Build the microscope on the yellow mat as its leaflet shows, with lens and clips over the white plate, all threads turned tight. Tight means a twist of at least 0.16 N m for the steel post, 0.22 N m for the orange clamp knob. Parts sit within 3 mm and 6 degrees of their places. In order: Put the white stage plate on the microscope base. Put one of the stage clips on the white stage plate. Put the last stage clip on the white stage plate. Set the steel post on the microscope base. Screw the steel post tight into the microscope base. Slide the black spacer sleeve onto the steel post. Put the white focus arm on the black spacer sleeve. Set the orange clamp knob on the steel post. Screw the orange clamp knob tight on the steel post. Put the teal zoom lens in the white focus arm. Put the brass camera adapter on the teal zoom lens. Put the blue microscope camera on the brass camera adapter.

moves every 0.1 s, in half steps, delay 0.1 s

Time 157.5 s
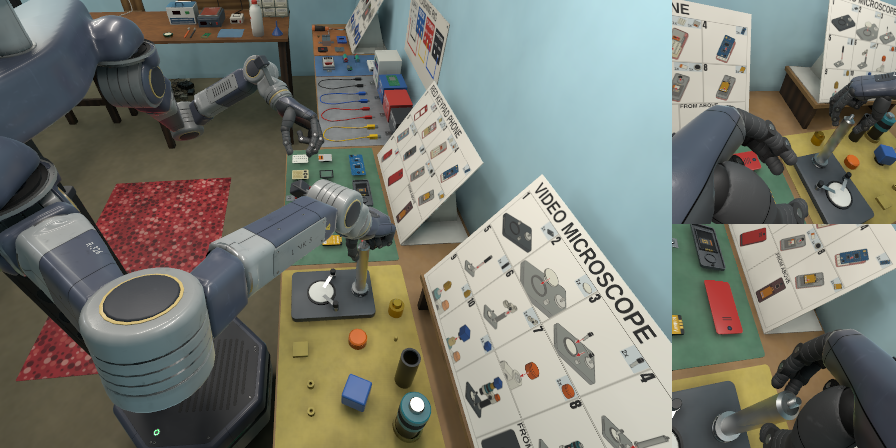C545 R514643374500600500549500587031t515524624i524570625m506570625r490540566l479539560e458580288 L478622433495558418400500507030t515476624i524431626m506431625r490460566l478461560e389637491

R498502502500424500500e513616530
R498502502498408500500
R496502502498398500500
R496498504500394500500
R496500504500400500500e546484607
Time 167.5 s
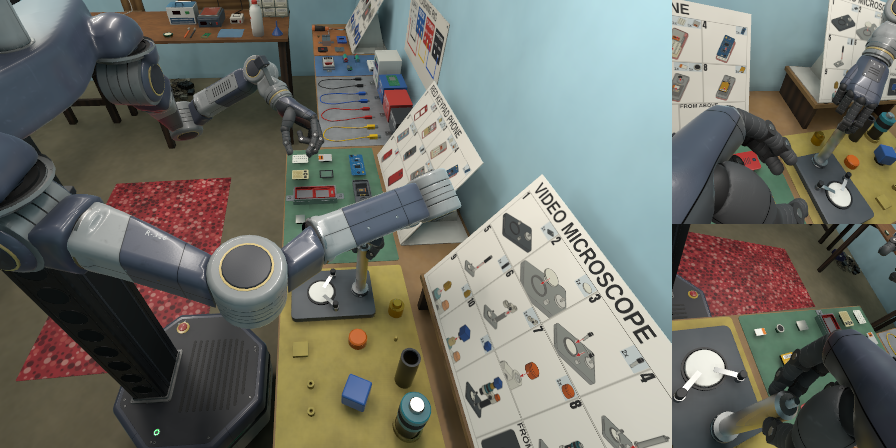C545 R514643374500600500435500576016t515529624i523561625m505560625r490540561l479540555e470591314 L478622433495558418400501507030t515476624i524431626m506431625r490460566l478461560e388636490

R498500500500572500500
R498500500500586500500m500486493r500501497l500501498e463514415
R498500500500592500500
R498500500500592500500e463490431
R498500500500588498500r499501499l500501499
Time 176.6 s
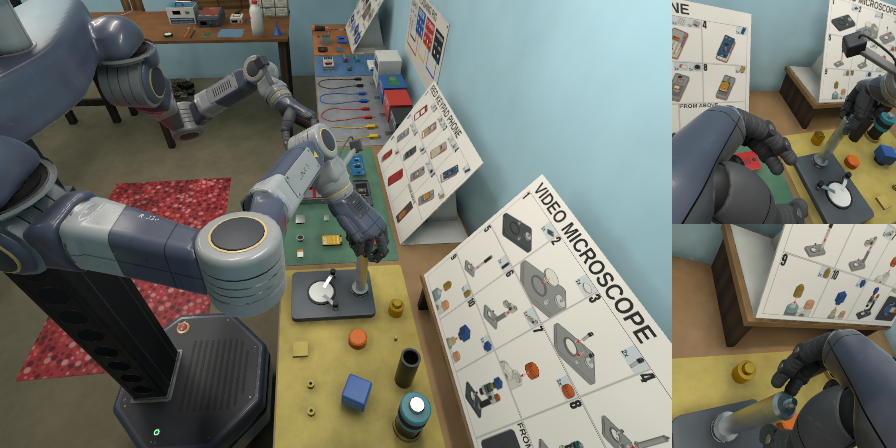C545 R514641374500600500580500440033t515523624i524571625m506571625r490540566l479539559e471579316 L479622433495557418400500507030t515476624i524431626m506431625r490460566l478461560e389637491

R496446498500502498500t500495500i500504500m500504500
R498452474508514490500t500492500i500507500m500507500e489480464
R499472448518526480500i500507500e481494440
R499498430524534472500e473516424
R499522422525538466500e469534423
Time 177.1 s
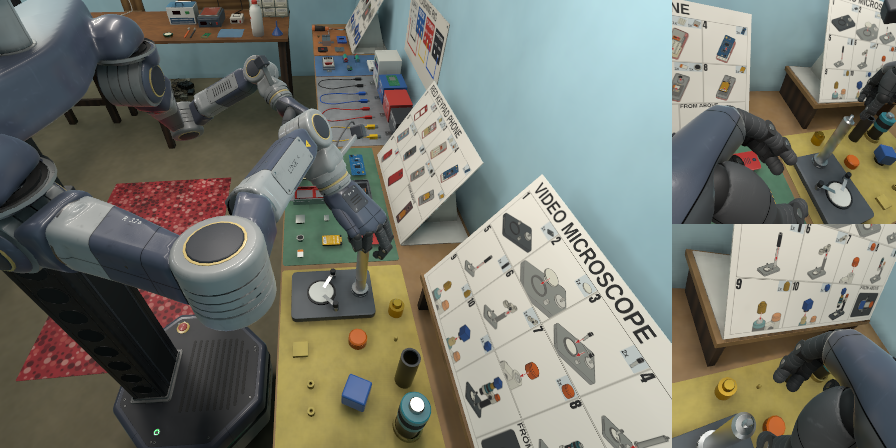C545 R515632364514598511569498427047t515516624i524578625m506578625r490540566l479539559e467577304 L478622433495557418400500507030t515476624i524431626m506431625r490460566l478461560e389637490

R499536422521540462500e469540433
R497544428517542458500e473546450 Le512498502
R497546432515542456500e475554460
R497548432515540456500e475556468
R499548432515540458500e470572471
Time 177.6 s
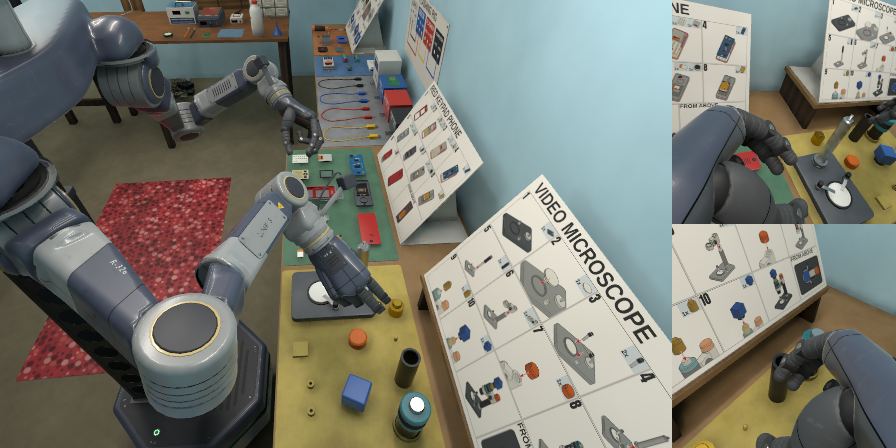C545 R517643343556582513534492406048t515515624i524578625m506578625r490540566l479539559e459589290 L478622433495557418400500507030t515476624i524431626m506431625r490460566l478461560e389637490

R499548432515542458500e460602477
R499546436515540460500e446618481
R499542442513536462500e434624491
R499530458508526472500e440604503
R498518476504516482500e456570507
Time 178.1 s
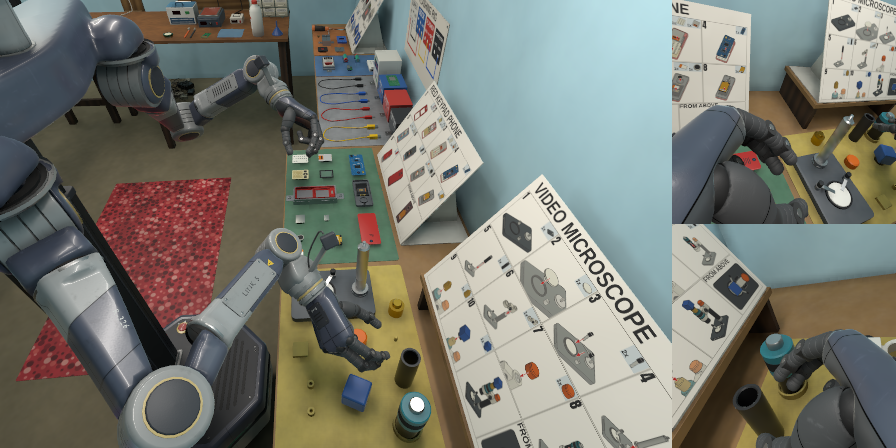C545 R518653326582557499499499400048t515515624i524578625m506578625r490540566l479539559e445619287 L478622433495558418400500507030t515476624i524430626m506431625r490460566l478461560e389637490

R500506490e478534506
R498502498
hold
hold
R506502502
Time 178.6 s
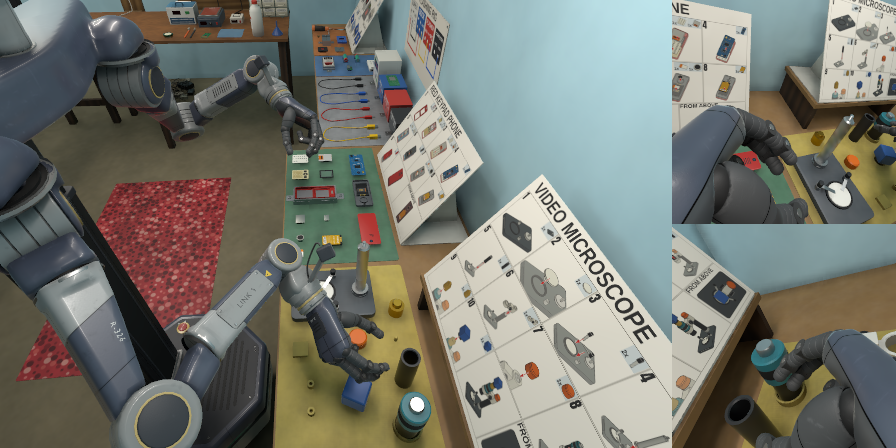C545 R518654324584554497496500400048t515515624i524578625m506578625r490540566l479539559e442623287 L478622433495557418400500507030t515476624i524431626m506431625r490460566l478461560e389637490

R516508502e498514512
R526516500e494524518
R534522501e494528522
R536524499500500498500e496528526
R534524501e498526526
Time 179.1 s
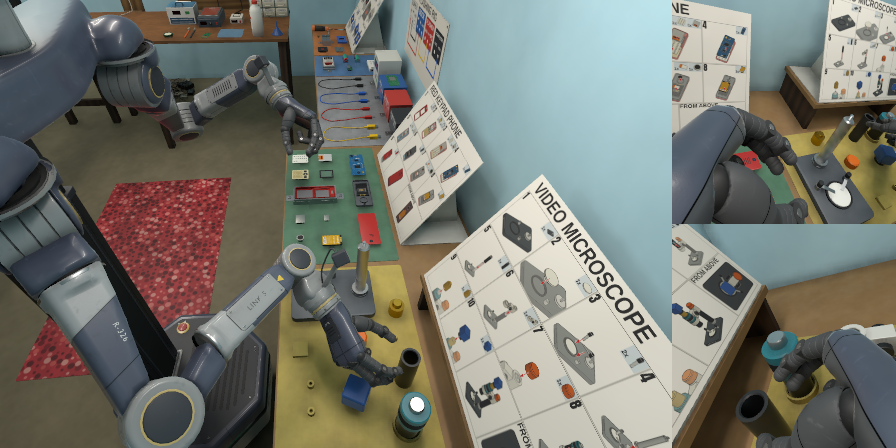C545 R527660324584554497496500400048t515515624i524578625m506578625r490540566l479539559e440629292 L479622433495557418400500507030t515476624i524431626m506431625r490460566l478461560e389637490

R526518500e500520522
R518512500500500500500e500514516
R512508500e500510514
R508506502e500510512
R504504502e500506508
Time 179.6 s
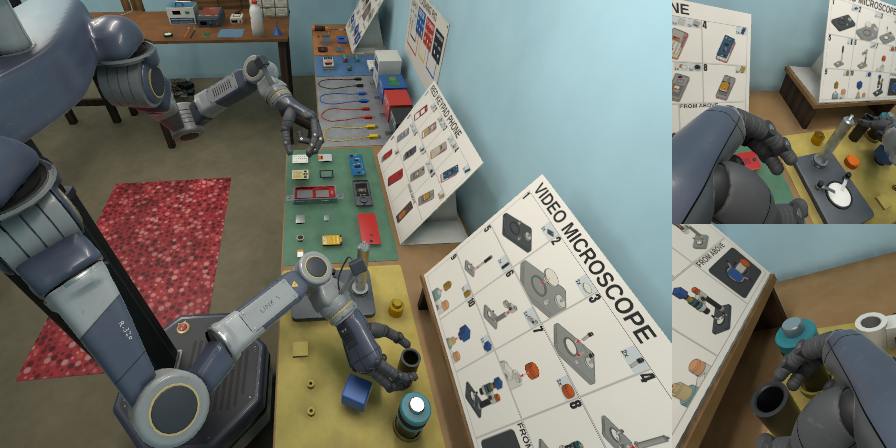C545 R532663324584554496496500400048t515515624i524578625m506578625r490540566l479539559e440633296 L478622433495558418400500507030t515476624i524431626m506431625r490460566l478461560e389637490

R500500502
hold
Rt500506500i500496500m500496500
Ri500495500m500495500
Rt500506500i500495500m500495500
Rt500505500i500495500m500495500
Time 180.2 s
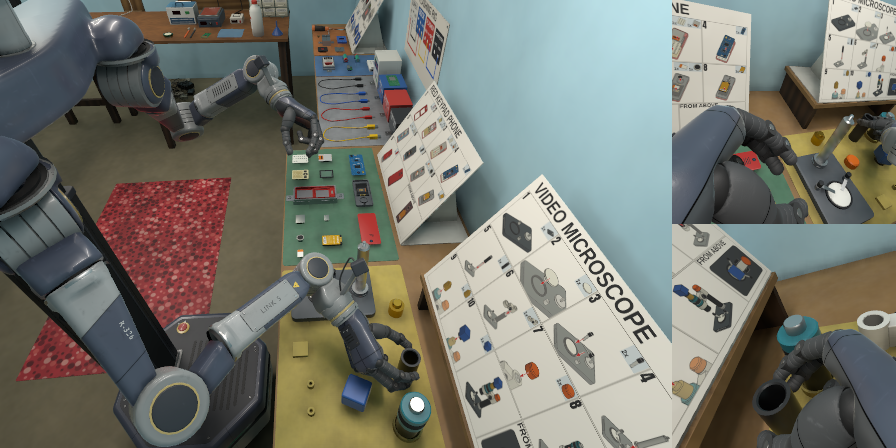C545 R532663324584554497496500400039t515520624i524575625m506574625r490540566l479539559e439633296 L478622433495557418400500507030t515476624i524431626m506431625r490460566l478461560e389637490

Rt500504500i500495500m500495500
Rt500504500i500495500m500495500
Rt500499500i500495500m500500499
Rt500503499i500499499m500498499
Rt501512497i499496499m500495498r500500498l500500498
